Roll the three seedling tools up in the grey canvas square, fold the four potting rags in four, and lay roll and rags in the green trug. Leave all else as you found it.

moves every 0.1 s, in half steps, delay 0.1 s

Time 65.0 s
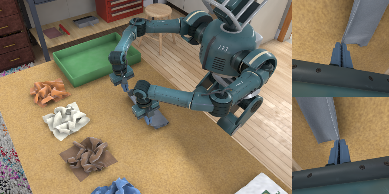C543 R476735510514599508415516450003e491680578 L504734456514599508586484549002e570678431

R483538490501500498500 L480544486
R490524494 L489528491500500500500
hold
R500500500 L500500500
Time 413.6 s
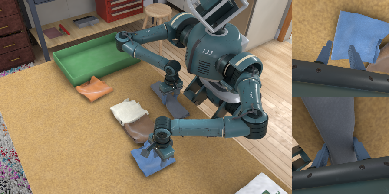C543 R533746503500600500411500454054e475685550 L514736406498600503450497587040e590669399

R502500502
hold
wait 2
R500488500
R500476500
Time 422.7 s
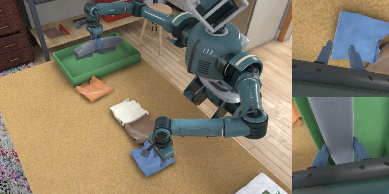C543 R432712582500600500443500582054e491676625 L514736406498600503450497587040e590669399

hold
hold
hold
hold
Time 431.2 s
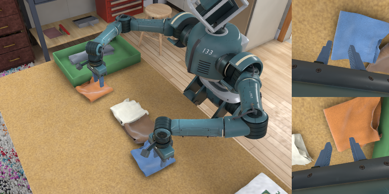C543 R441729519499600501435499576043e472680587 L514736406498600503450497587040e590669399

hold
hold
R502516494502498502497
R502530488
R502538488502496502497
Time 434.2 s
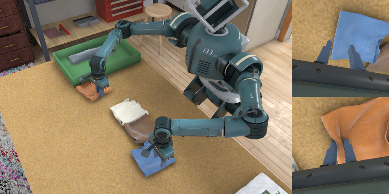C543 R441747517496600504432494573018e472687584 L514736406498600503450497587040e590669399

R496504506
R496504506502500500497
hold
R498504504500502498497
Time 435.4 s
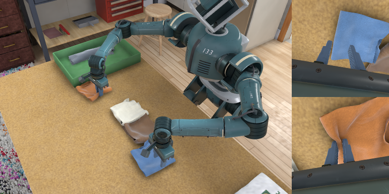C543 R441747518496600504432494573012e472687585 L514736406498600503450497587040e590669399

R500502502502500500497
R500502502502502500497
R498500502
R498500502500500500500
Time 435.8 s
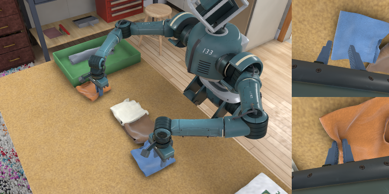C543 R441747518496600505432494573012e472687585 L514736406498600503450497587040e590669399

hold
hold
R502484500
R506468498
R504456496498500500497
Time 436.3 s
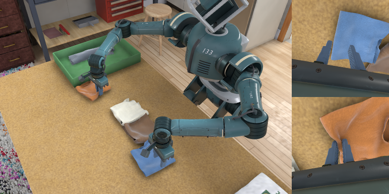C543 R441743518496600504432494573011e472686585 L514736406498600503450497587040e590669399

R502452498498498498500
R500446502500494498500
R498442504500492498500
R494436506498490498500e500466504 Le500502500
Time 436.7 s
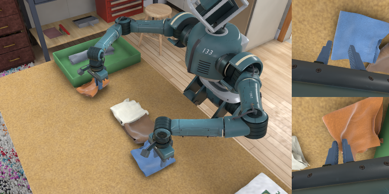C543 R441732518497600503430495571011e472681585 L514736406498600503450497587040e590669399

R490432510498490498500
R490432512500490498500
R492436512500488500500
R490440512500484500500
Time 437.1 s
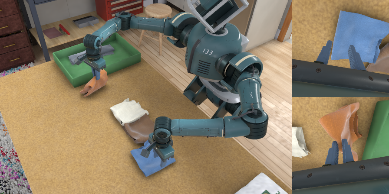C543 R439717520497600502424496565011e472674586 L514736406498600503450497587040e590669399

R490444514500482500500
R490448514500480500500
R488448516500480500500
R486450516500480500500e504470500
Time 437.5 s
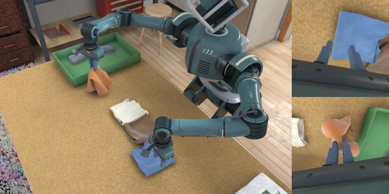C543 R437706523497600502416496554011e473671586 L514736406498600503450497587040e590669399

R486452516500478500500e506464502
R488454516500478500500e508464504
R488458516500482500500e508464502
R492476510500490500500e506478502
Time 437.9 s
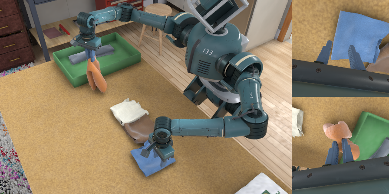C543 R434696526497600501409496540011e474664587 L514736406498600503450497587040e590669399

R496492504
hold
hold
hold
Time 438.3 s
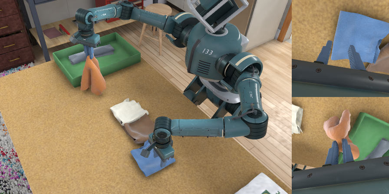C543 R433694527497600501407496538011e474661587 L514736406498600503450497587040e590669399

hold
hold
hold
hold
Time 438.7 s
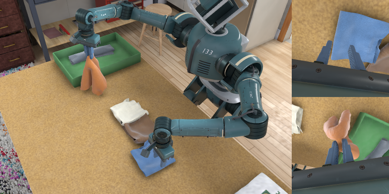C543 R433694527497600501408496538011e474661587 L514736406498600503450497587040e590669399

hold
hold
hold
hold
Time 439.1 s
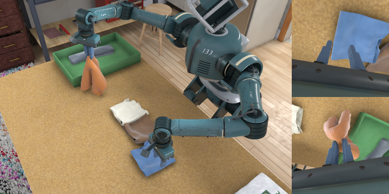C543 R433694527497600501408496538011e474661587 L514736406498600503450497587040e590669399

hold
hold
hold
hold
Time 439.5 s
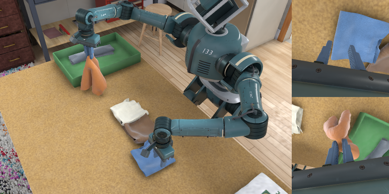C543 R433694527497600501408496538011e474661587 L514736406498600503450497587040e590669399

hold
R510486496500486498500
R518474495500474498500e506480500
R522468493500470500500e510470504
R522470495500470500500e510470504
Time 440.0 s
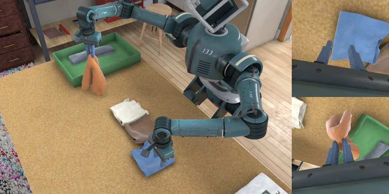C543 R436690526497600501403497523011e475657587 L514736406498600503450497587040e590669399

R522472495500470498500e510474504
R522476497500472498500e508480504
R522478497500472498500e510480506
R520480499498472498500e510480506
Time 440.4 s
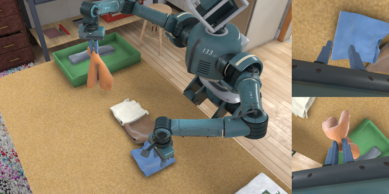C543 R441685526498600501400498504011e477653588 L514736406498600503450497587040e590669399

R520484499498470498500e508486508
R522488501500470498500
R522492503500470500500
R522494503500470500500e506492512
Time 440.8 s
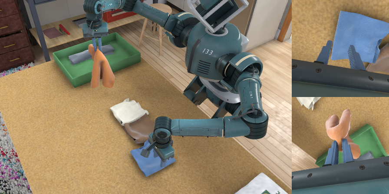C543 R446681526498600500402498479011e478650590 L514736406498600503450497587040e590669399

R522494505500470498500e510486512
R522496505500470498500e508490512
R524496505500468500500
R524496505500468500500
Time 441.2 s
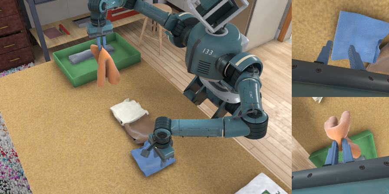C543 R450680526499600499409499459011e480648592 L514736406498600503450497587040e590669399

R524496507500468498500
R524496507500468498500
R522498507500470500500
R522498507502470500500e508492512
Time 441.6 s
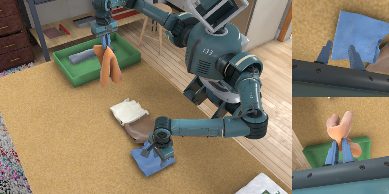C543 R456680528499600499423499436011e480649595 L514736406498600503450497587040e590669399

R524498507502468498500e512486512
R524496509500468498500e510492514
R522498509500470500500
R522498509500470500500
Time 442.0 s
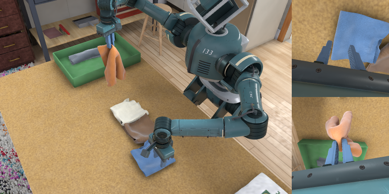C543 R460679530500600500438500421011e482647598 L514736406498600503450497587040e590669399

R522500509500468498500
R522500509500468498500
R520500509500470500500
R520500509500470500500
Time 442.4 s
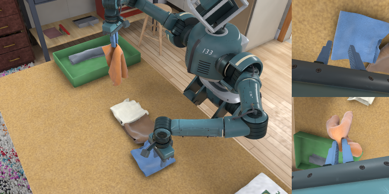C543 R466679532500600500461500408010e483649601 L514736406498600503450497587040e590669399

R520500509500468498500
R520500509500468498500
R520500509500468500497
R520500509500470500500e506500512
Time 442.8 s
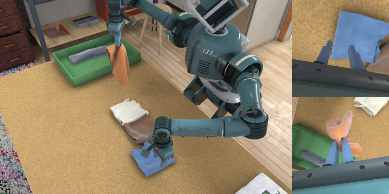C543 R469679533500600500482500402010e483650602 L514736406498600503450497587040e590669399

R520500511500470500500
R520500511500470500497
R520500509500468500500
R518502509500468500500
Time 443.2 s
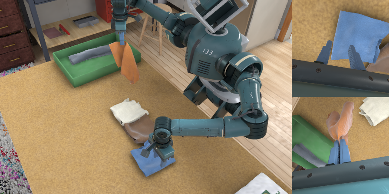C543 R474679536500600500508500400003e484651605 L514736406498600503450497587040e590669399

R518502509500468498500
R520502511500468498500
R520500511500470500506
R518502511500470500500
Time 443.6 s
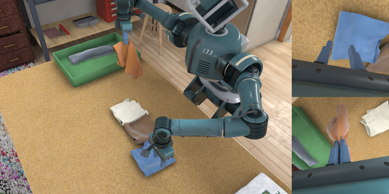C543 R478680538500600500531500405003e484653607 L514736406498600503450497587040e590669399

R518502509500468500500e506500510
R518502509500470500500
R512500506500482500500
hold
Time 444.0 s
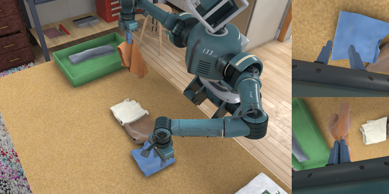C543 R482680540500600500550500413003e485653609 L514736406498600503450497587040e590669399

hold
hold
hold
hold
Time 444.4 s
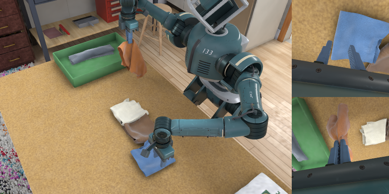C543 R482680540500600500550500413003e485653609 L514736406498600503450497587040e590669399

hold
hold
hold
hold
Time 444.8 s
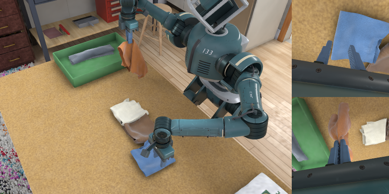C543 R482680540500600500550500413003e485653609 L514736406498600503450497587040e590669399

hold
hold
hold
hold
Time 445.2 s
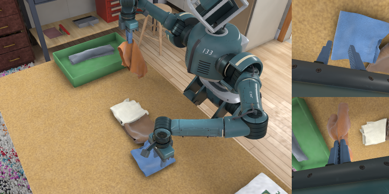C543 R482680540500600500550500413003e485653609 L514736406498600503450497587040e590669399

hold
hold
hold
hold
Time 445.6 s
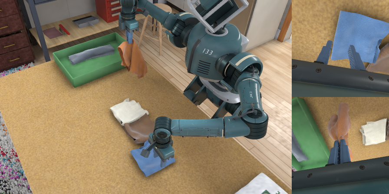C543 R482680540500600500550500413003e485653609 L514736406498600503450497587040e590669399

hold
hold
hold
hold
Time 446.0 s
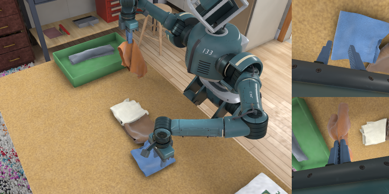C543 R482680540500600500550500413003e485653609 L514736406498600503450497587040e590669399

hold
hold
hold
hold
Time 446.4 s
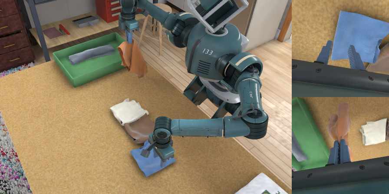C543 R482680540500600500550500413003e485653609 L514736406498600503450497587040e590669399

hold
hold
R492518498
R486534494
R480540491
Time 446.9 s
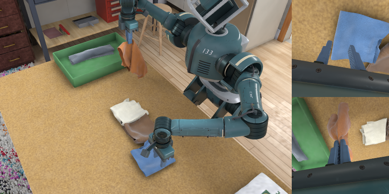C543 R481681539500600500550500413003e485654609 L514736406498600503450497587040e590669399

R478538489
R472538485
R467538481
R461538477
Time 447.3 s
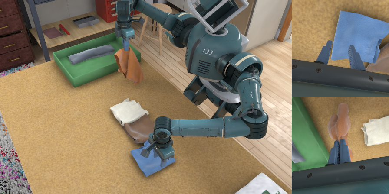C543 R476690537500600500550500413003e483657608 L514736406498600503450497587040e590669399

R455540475
R453540473e487506476
R451540471e487504474
R451542471
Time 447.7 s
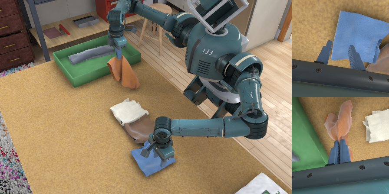C543 R465700531500600500550500413003e479660602 L514736406498600503450497587040e590669399

R449544473
R447546470
R447546468
R447546468
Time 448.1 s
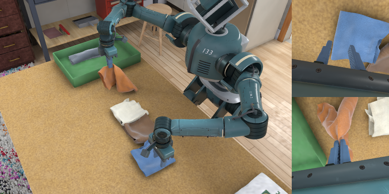C543 R454710524500600500550500413003e476663594 L514736406498600503450497587040e590669399

R447544470
R449544470
R451542471
R451542471
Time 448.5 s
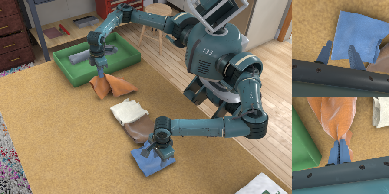C543 R443719517500600500550500413003e473668585 L514736406498600503450497587040e590669399

R451540473
R455536475e495512456
R461530477e497508458
R467524481
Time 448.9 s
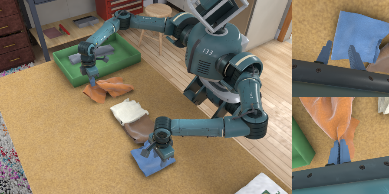C543 R432728512500600500550500413003e471671575 L514736406498600503450497587040e590669399

R470520483
R474516485
R478512487
R488506494
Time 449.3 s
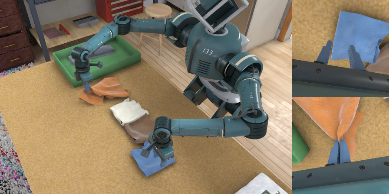C543 R427732508500600500550500413003e471673569 L514736406498600503450497587040e590669399

hold
R500500500
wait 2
R498506498
R496516498
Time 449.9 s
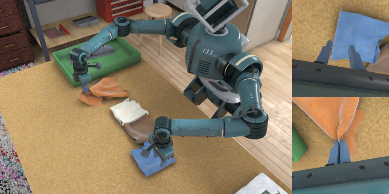C543 R425733508500600500550500413003e471674567 L514736406498600503450497587040e590669399

R494524496
R492526496
R494518496
hold
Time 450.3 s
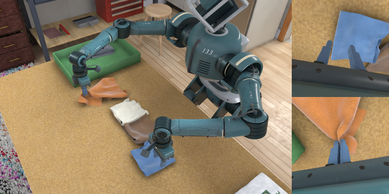C543 R424737507500600500550500413003e471676565 L514736406498600503450497587040e590669399

R500500500
hold
R500500500500500500540
R500500500500500500540
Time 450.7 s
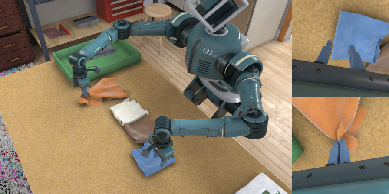C543 R424738507500600500550500413005e471676565 L514736406498600503450497587040e590669399

R500500500500500500537
hold
hold
hold
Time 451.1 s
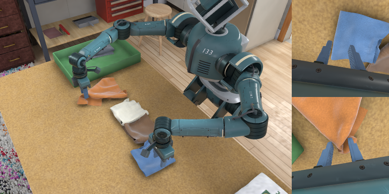C543 R424738507500600500550500413043e471676565 L514736406498600503450497587040e590669399

hold
R500498500
hold
R500492500500502500500
